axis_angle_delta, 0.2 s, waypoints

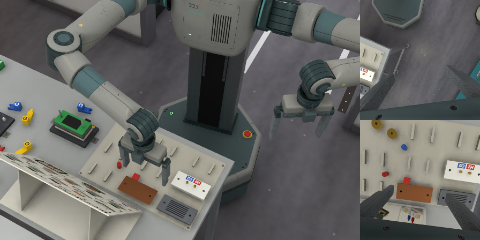R 639 -45 951, -1 -1 -100, 17 99 -1, 128. L 449 362 1091, 0 0 -100, -39 92 0, 128. Base. Camera 1326 264 2279, -56 -17 -81, -31 95 2

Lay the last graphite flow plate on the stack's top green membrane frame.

right position: 2.8 6.9 -0.9; rotation: 0.42 -0.65 0.63 1.1
left position: 0.0 0.0 0.0; rotation: 0.04 -0.02 -1.00 0.1
base: 0.1 0.0 0.0
